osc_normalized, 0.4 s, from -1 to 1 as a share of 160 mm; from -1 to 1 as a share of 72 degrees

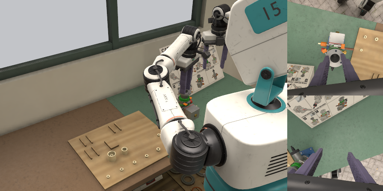R 621 -211 250, 1 0 -100, -28 -96 0, 74. L 544 -24 206, 0 0 -100, -57 82 0, 34. Base. Camera -437 557 914, 78 -30 -55, -36 -93 1

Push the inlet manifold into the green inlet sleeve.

[0.000, 0.000, 0.000, 0.000, 0.000, 0.000, -0.16, 0.002, -0.005, -0.003, -0.001, -0.004, 0.000, 0.47, 0.000, 0.000, 0.000]
